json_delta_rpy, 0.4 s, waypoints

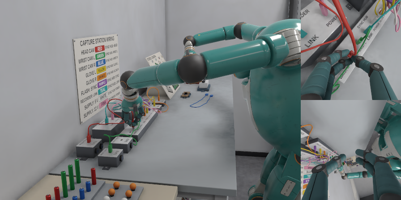R 414 -308 1005, -12 74 -67, -97 7 25, 23, tips 0 -21 145, 12 19 147, -12 19 147. L 602 128 865, 12 -49 -86, -80 -56 20, 0, tips 0 8 145, 12 -11 146, -12 -2 144. Base. Camera 201 1359 1275, 25 -94 -24, -97 -25 -3

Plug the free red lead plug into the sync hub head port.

{"right": {"position": {"x": 0.3, "y": 0.1, "z": -0.3}, "thumb": {"thumb_x": 0.0, "thumb_y": 0.7, "thumb_z": -0.7}, "index": {"index_x": 0.0, "index_y": -0.1, "index_z": 0.0}, "middle": {"middle_x": 0.0, "middle_y": 0.3, "middle_z": 0.1}}, "left": {"position": {"x": 0.0, "y": 0.0, "z": -4.0}, "rotation": {"roll": 0.1, "pitch": 0.1, "yaw": 0.0}, "thumb": {"thumb_x": 0.0, "thumb_y": -20.1, "thumb_z": -11.0}, "index": {"index_x": 0.0, "index_y": 25.2, "index_z": -13.1}, "middle": {"middle_x": 0.0, "middle_y": 9.5, "middle_z": -5.4}}}
